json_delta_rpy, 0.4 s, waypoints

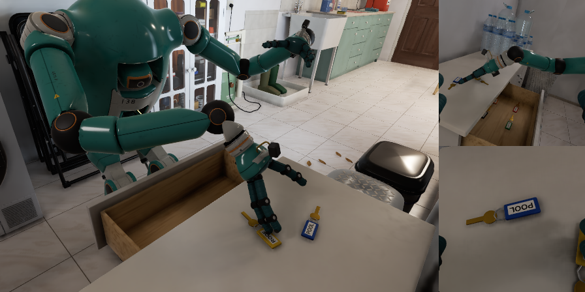R 762 -52 196, 71 22 -66, 13 -97 -19, 126, tips 0 -75 146, 12 74 147, -12 76 146. L 501 312 419, 28 -96 -7, -94 -28 19, 126, tips 0 75 145, 12 -74 147, -12 -74 147. Camera 954 -504 592, -57 65 -50, 73 68 6

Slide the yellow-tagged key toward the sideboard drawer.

{"right": {"position": {"x": -61.3, "y": 68.5, "z": -0.9}, "rotation": {"roll": 0.2, "pitch": 1.2, "yaw": 6.5}, "thumb": {"thumb_x": 0.0, "thumb_y": 0.1, "thumb_z": 0.0}, "index": {"index_x": 0.0, "index_y": -0.1, "index_z": 0.0}, "middle": {"middle_x": 0.0, "middle_y": -3.3, "middle_z": 1.6}}, "left": {"position": {"x": 0.2, "y": 0.1, "z": -0.1}}}
